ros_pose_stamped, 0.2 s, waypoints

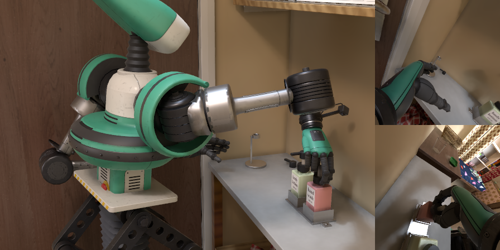R 472 -251 125, 0 -1 -100, -46 -89 1, 26, tips 8 26 123, 25 64 125, 9 70 126, -10 43 56, -22 42 51. L 396 126 106, 66 -69 -30, -75 -65 -14, 96, tips 15 12 123, 21 -106 124, 4 -106 125, -13 -107 122, -28 -104 102. Base. Camera -474 -1121 652, 49 83 -28, 86 -51 -3
right_pose: {position: {x: 0.4724, y: -0.2509, z: 0.1247}, orientation: {x: 0.971, y: -0.238, z: 0.002, w: 0.004}}
right_gripper: {position: 0.0255}
right_thumb: {thumb_x: 0.0076, thumb_y: 0.0265, thumb_z: 0.1234}
right_index: {index_x: 0.0250, index_y: 0.0635, index_z: 0.1246}
right_middle: {middle_x: 0.0088, middle_y: 0.0704, middle_z: 0.1257}
right_ring: {ring_x: -0.0103, ring_y: 0.0426, ring_z: 0.0561}
right_little: {little_x: -0.0219, little_y: 0.0417, little_z: 0.0512}
left_pose: {position: {x: 0.3957, y: 0.1265, z: 0.1059}, orientation: {x: 0.715, y: -0.372, z: 0.559, w: 0.193}}
left_gripper: {position: 0.0960}
left_thumb: {thumb_x: 0.0150, thumb_y: 0.0120, thumb_z: 0.1231}
left_index: {index_x: 0.0211, index_y: -0.1057, index_z: 0.1242}
left_middle: {middle_x: 0.0040, middle_y: -0.1062, middle_z: 0.1253}
left_ring: {ring_x: -0.0125, ring_y: -0.1069, ring_z: 0.1215}
left_little: {little_x: -0.0281, little_y: -0.1044, little_z: 0.1022}
base: {forward: 0.0000, left: 0.0000, turn_left: 0.000}

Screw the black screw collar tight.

right_pose: {position: {x: 0.4672, y: -0.2490, z: 0.1248}, orientation: {x: 0.970, y: -0.242, z: -0.001, w: 0.002}}
right_gripper: {position: 0.0259}
right_thumb: {thumb_x: 0.0066, thumb_y: 0.0255, thumb_z: 0.1234}
right_index: {index_x: 0.0250, index_y: 0.0645, index_z: 0.1246}
right_middle: {middle_x: 0.0088, middle_y: 0.0714, middle_z: 0.1257}
right_ring: {ring_x: -0.0106, ring_y: 0.0421, ring_z: 0.0560}
right_little: {little_x: -0.0211, little_y: 0.0409, little_z: 0.0518}
left_pose: {position: {x: 0.3940, y: 0.1271, z: 0.1065}, orientation: {x: 0.715, y: -0.372, z: 0.560, w: 0.193}}
left_index: {index_x: 0.0211, index_y: -0.1056, index_z: 0.1242}
base: {forward: -0.0001, left: 0.0000, turn_left: 0.000}
